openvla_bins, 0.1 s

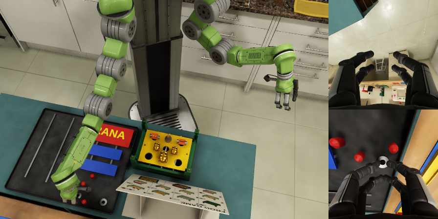R -404 376 1315, -13 50 86, -7 86 -51, 13, tips 18 -14 147, 18 15 146, -18 6 143, -18 -6 143. L 540 -31 1302, 32 71 63, 59 -67 45, 43, tips 18 30 146, 18 -29 146, -18 -30 146, -18 29 146. Base. Camera 1363, 0 -51 -86

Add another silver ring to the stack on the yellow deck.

135 116 115 128 125 121 0 128 128 128 128 128 128 128 129 129 128 128 128 128 128 128 128 128 128 87 128 128 128 128 128 128 128 128 128 128 128 128 128 128 128
